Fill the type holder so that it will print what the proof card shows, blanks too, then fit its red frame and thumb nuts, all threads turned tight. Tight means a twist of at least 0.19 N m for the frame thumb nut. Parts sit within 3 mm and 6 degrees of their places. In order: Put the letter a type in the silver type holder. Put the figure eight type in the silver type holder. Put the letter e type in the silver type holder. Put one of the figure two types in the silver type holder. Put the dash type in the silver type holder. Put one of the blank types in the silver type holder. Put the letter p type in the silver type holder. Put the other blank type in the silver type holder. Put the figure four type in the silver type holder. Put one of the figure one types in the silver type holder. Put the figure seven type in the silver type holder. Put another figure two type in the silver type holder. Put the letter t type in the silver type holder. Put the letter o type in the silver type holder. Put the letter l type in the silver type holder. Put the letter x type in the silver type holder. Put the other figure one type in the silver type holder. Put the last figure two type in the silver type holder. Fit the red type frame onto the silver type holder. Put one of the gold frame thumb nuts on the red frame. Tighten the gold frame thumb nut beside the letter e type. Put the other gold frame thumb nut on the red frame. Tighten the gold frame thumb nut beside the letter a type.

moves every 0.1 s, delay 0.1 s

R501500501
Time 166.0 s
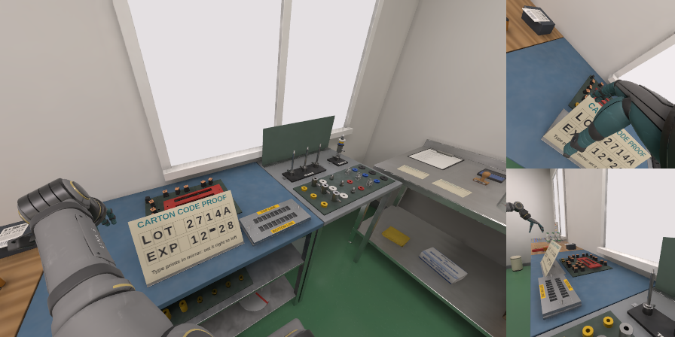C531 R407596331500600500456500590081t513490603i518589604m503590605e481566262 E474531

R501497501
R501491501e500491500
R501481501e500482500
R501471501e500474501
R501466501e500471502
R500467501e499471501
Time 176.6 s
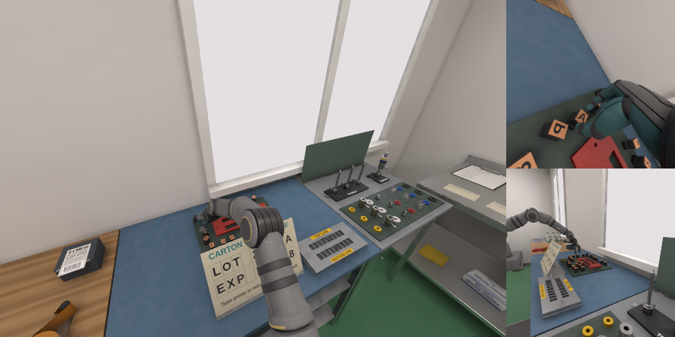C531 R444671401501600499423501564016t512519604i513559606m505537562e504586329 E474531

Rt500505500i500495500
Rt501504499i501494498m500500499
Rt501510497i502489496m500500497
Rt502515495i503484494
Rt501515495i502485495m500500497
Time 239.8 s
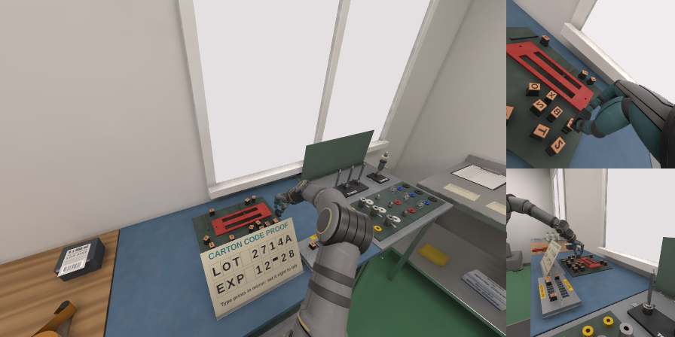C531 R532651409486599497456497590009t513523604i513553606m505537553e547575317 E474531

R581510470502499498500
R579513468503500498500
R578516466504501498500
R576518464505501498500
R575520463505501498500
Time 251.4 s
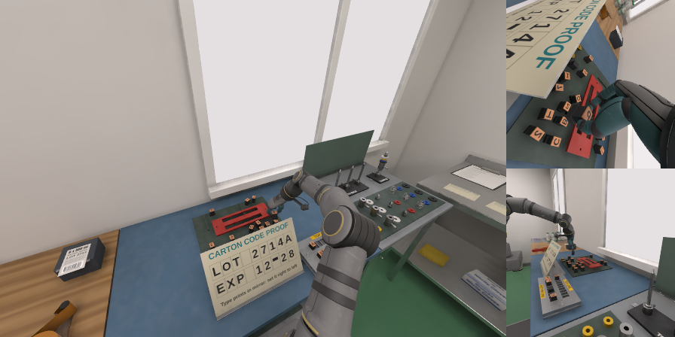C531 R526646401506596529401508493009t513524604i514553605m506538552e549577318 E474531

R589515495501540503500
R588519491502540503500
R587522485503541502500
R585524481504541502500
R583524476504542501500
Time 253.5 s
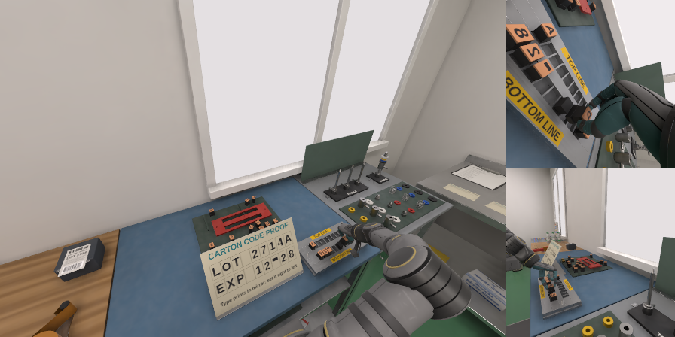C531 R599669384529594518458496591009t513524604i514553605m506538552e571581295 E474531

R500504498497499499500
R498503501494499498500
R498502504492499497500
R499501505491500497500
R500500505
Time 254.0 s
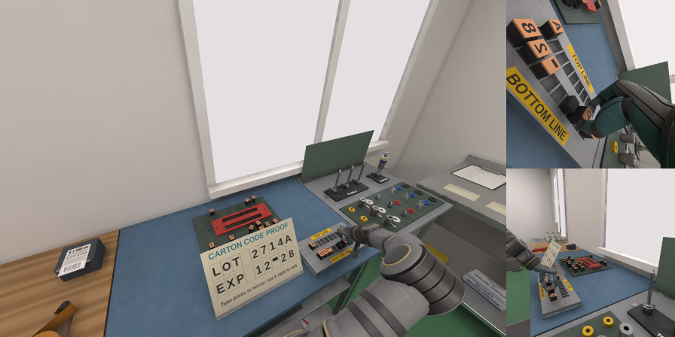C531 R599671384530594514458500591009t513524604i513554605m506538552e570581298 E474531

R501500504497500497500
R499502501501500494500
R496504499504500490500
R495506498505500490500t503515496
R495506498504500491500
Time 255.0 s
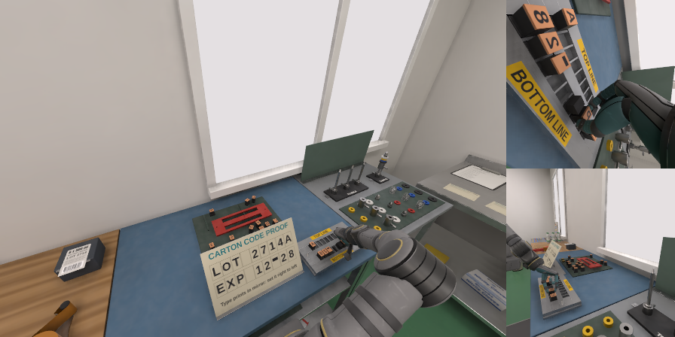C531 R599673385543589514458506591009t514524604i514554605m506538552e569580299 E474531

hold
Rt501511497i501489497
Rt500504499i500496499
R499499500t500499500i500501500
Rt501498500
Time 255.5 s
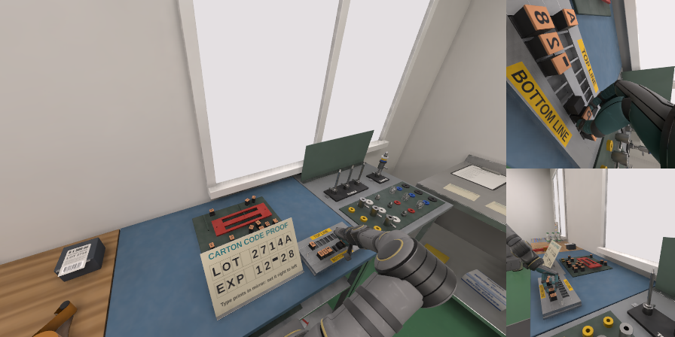C531 R599673385543589514458506591009t513524604i513554605m506538552e569580299 E474531

R499496501t501498500i501501500
R500488501t501498500i501502500
R499478501499501501500t500497500i500503500
R494470504498504503500t500498500
R487467507496509506500m500499504
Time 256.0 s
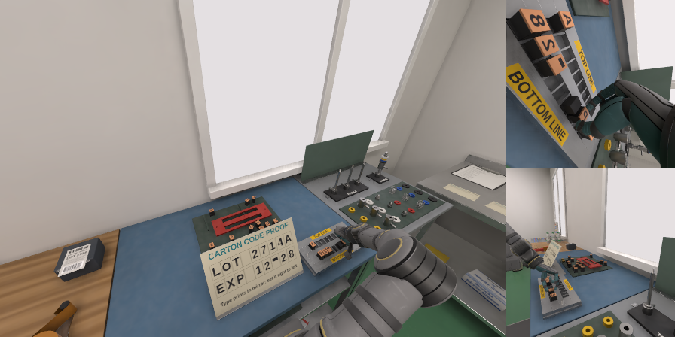C531 R599671385543589514459506591014t514521604i514557605m506538552e567578299 E474531

R477468514494517510500t499499500i499501500m500498506
R469469520492525513500i499501500m500498506
R460470525493533514500m500500505
R454471528495538514500i500501500m500501504
R449472527498541512500m500500502
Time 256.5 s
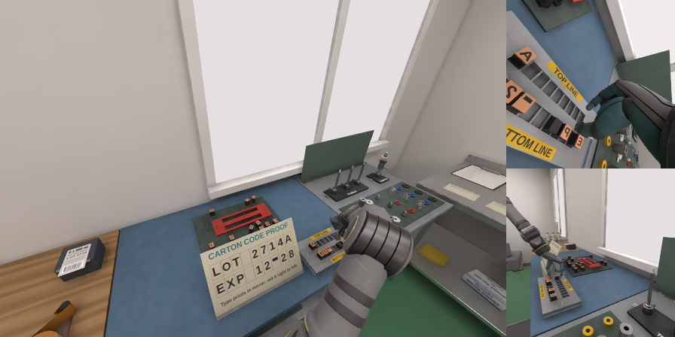C531 R590660389533594499478509597015t513519604i513559605m506536559e551569308 E474531

R446475524501543510500m500500502
R444478520503544508500
R442481516504544506500
R441483513505544505500
R440485510505544503500
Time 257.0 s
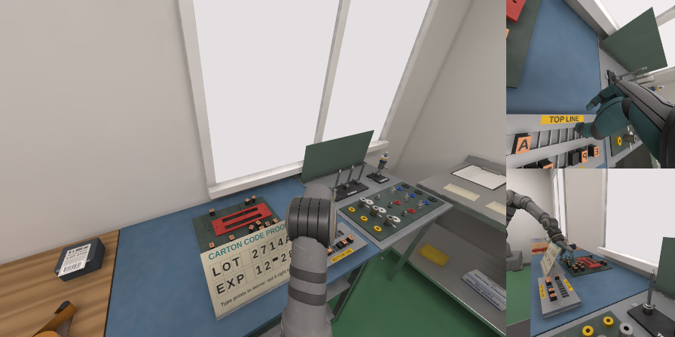C531 R570651397514598485531510594016t513519604i513560605m506536562e525567317 E474531

R439487506506544502500
R438490504506544500500
R437493501506544499500
R436497498506544499500
R436500496505544499500
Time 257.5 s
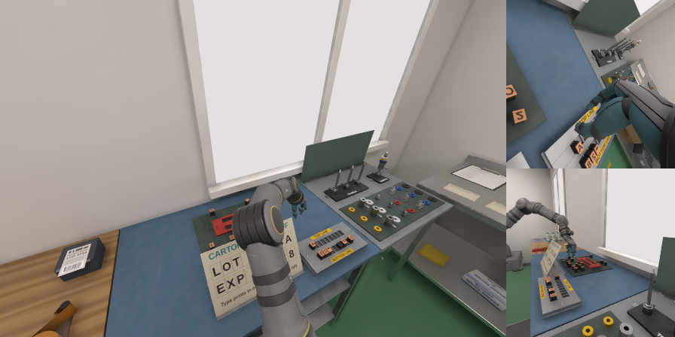C531 R547647400503599487578506563016t513519604i513560605m506536562e500573318 E474531

R436504493505544499500
R436508491504544498500
R436512489504544498500
R436516487503544498500
R437519485503544498500
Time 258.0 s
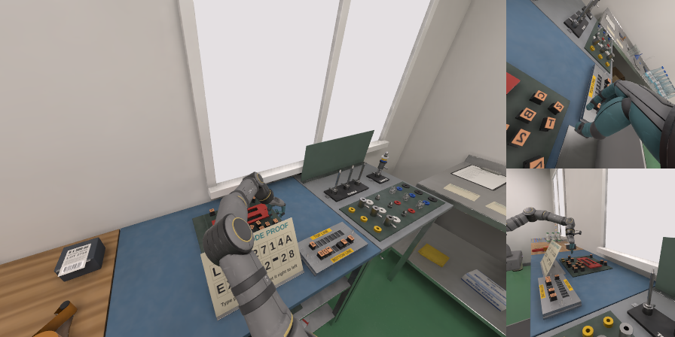C531 R522648398499600494599502510016t513519604i513560605m506536562e485585319 E474531

R439523483502544498500
R440527481501544499500
R442530478501544499500
R445532476501544500500
R450530474501542500500
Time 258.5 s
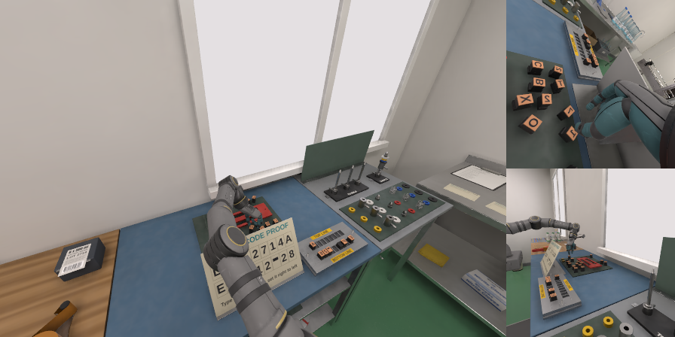C531 R499657392500600498589499454016t513519604i513560605m506536562e484600325 E474531

R457526474501539500500
R468520478501531500500
R477514483501523500500
R487508490
R494503495500507500500
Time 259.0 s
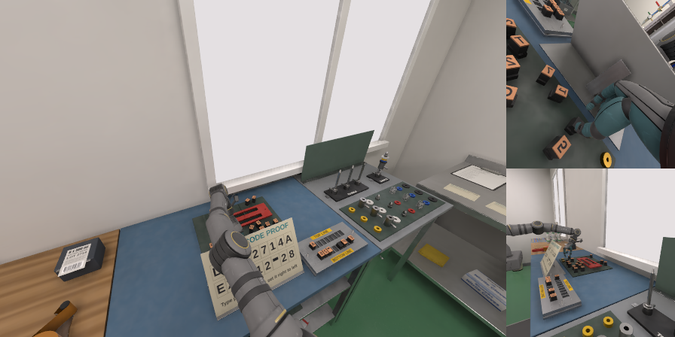C531 R482667383500600500558500418016t513519604i513560605m506536562e485608328 E474531

R498501498
hold
hold
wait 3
R502499500
hold
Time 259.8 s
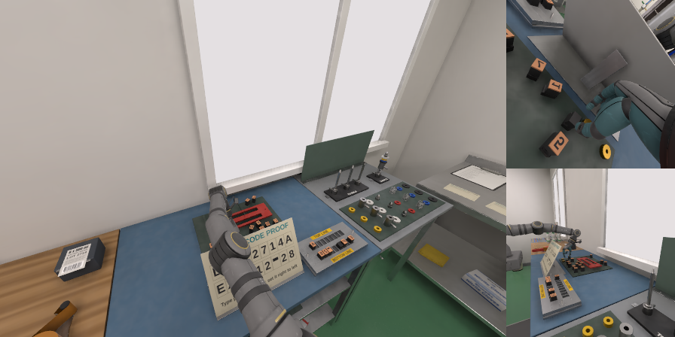C531 R481668381500600500553500415016t513519604i513560605m506536562e484608328 E474531

hold
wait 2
R501508499
R501516499500501501500
R501522499
R501521500t500502500i500497500
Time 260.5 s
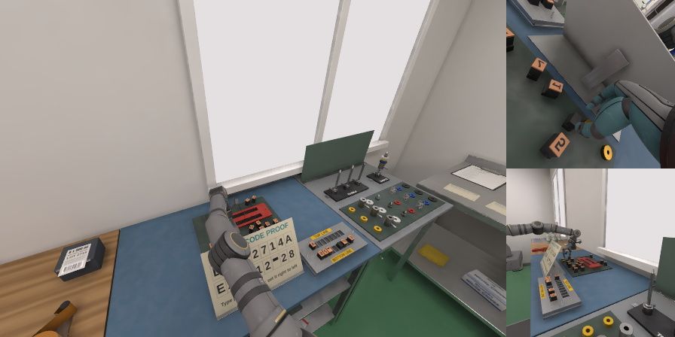C531 R481669381500600500553500415016t513519604i513560605m506536562e484609328 E474531

R501516500t500504500i500495500
R501511500t500504500
Rt500504500i500495500
Rt500504500i500496500
Rt500502499i500496499
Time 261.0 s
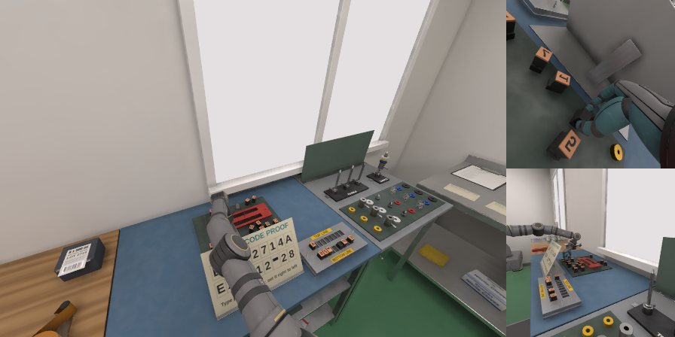C531 R481675381500600500552500415011t513523604i513555605m506536562e484611328 E474531

Rt500508498i501491497m500500499
Rt501514496i502486495m500500497
Rt501515496i502485495
R500499500t501516495m500500497
R500494500m500500497
R500487500
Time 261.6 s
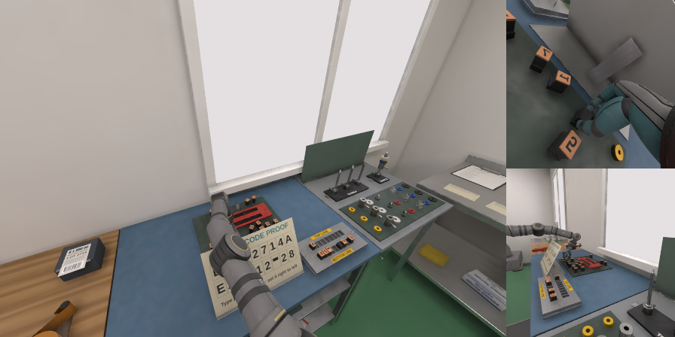C531 R481676381500600500552500415008t513524604i513553605m506536559e484612328 E474531

R500476500i503485495m500500497
R502468501500499500500e497487496
R506465504500495500500
R512468509500489500500m500500498
R521473515499480501500
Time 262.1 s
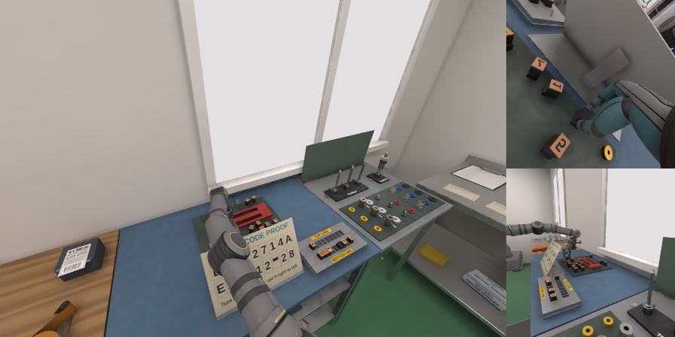C531 R481667381500600500553500415008t513525604i514554605m506536555e484608327 E474531

R529479520499472501500
R538481523498465502500t502515496m500501499
R543480523498460502500
R548479521498458501500
R551478520498457501500
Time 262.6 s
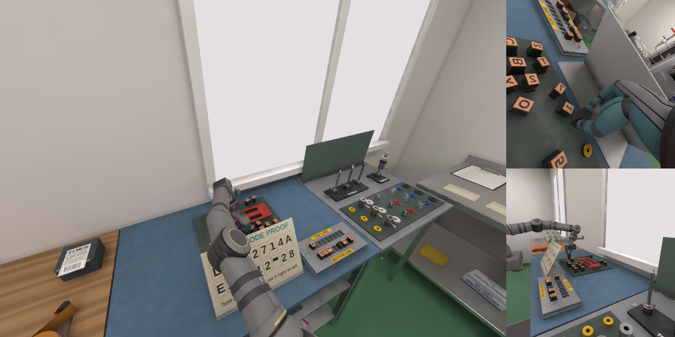C531 R492659388498600498579501438008t512525604i514554605m506537553e484603326 E474531

R554478518498456501500
R556479517499456501500
R558480515499456501500
R559482514500456501500
R561485513500457501500
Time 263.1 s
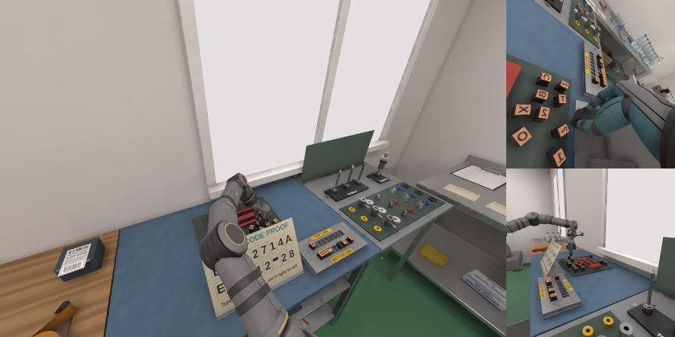C531 R512651395497600495600502491008t513525604i514554605m506537553e483590320 E474531

R561488512500457502500t503515495
R561491511500457502500
R561494510500456502500
R560499508500456502500
R559502506500456501500
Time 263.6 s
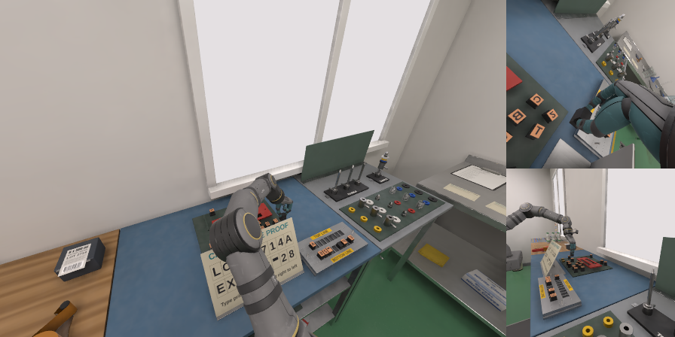C531 R535646400498600492589505546008t514525604i514554605m506537553e492576316 E474531

R558506504501457501500
R556509502501457500500
R555513499502457499500
R553515497503456498500
R551518493504456497500
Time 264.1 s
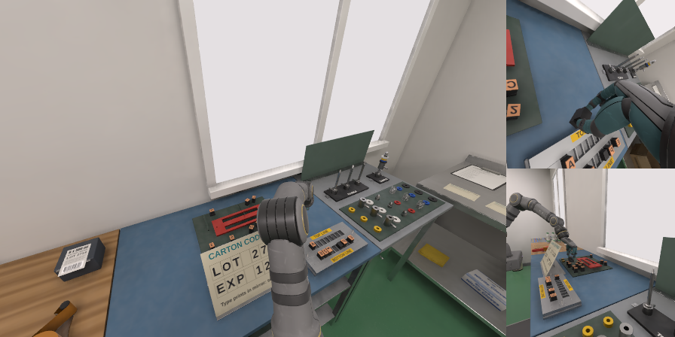C531 R557649401501600491549507587008t514525604i514554605m506537553e516567316 E474531

R549520490505456497500
R548521487507457497500
R547522486508458497500
R544522485510460498500e572529478
R541520485511463499500
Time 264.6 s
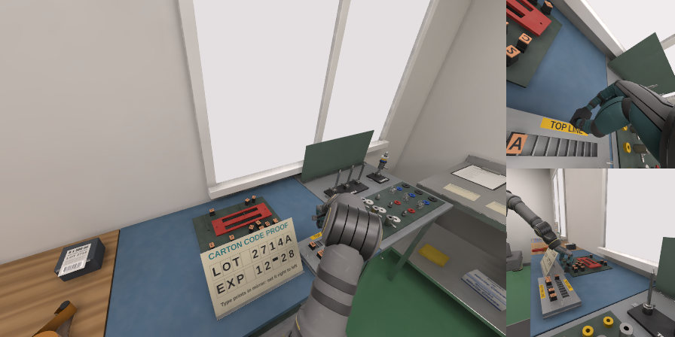C531 R576657397508600499495501600008t514525604i514554605m506537553e547570311 E474531

R533517487510470499500
R525513490508478500500
hold
R507504497
R502501499501498500500
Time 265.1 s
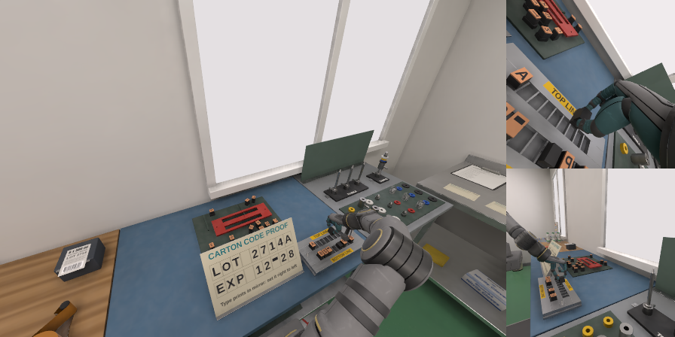C531 R588664393507599514458490590008t514525604i514554605m506537553e565580305 E474531

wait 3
R499500501
hold
R498500501
R498500501
hold
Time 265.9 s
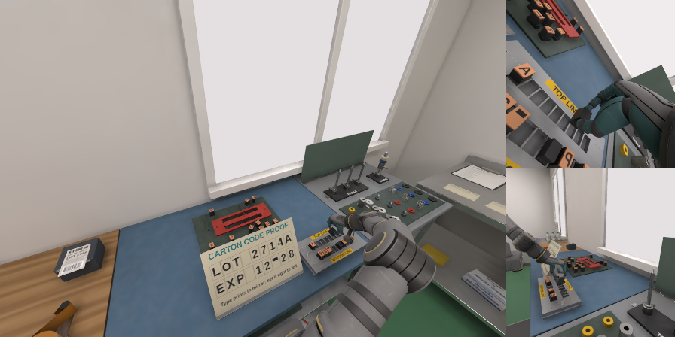C531 R588664393506599515456489589008t514525604i514554605m506537553e566581305 E474531

hold
hold
R499509500500500499500
R499517500
R499522499
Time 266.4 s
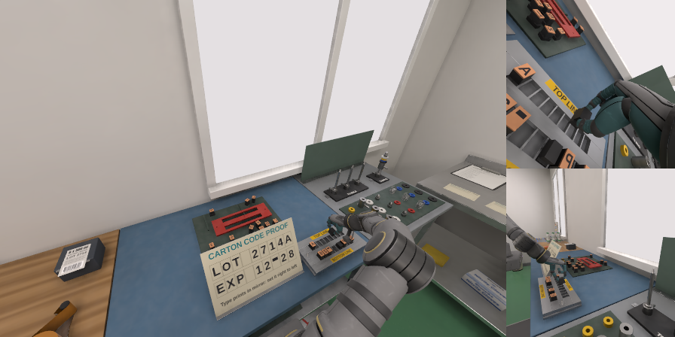C531 R588665393507599515456490589008t514525604i514554605m506537553e566581305 E474531

R500520499500501499500
R501513498
R501507498499500499500
R500504499496500498500
R499503501494500497500
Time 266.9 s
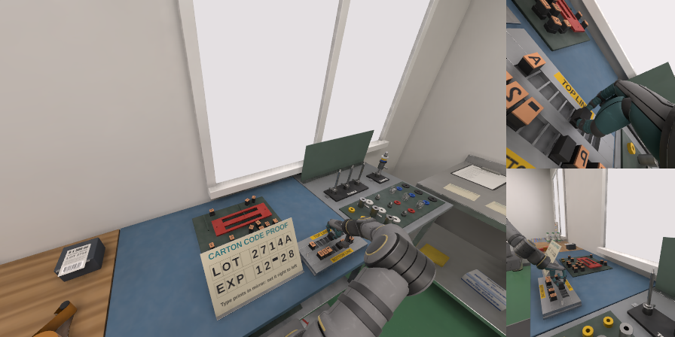C531 R588671392508599514457490590008t514525604i514554605m506537553e568584305 E474531

R498502503493501495500
R497501503493501494500
R496500502494501496500
R496500501496500499500
R499502501496500505500
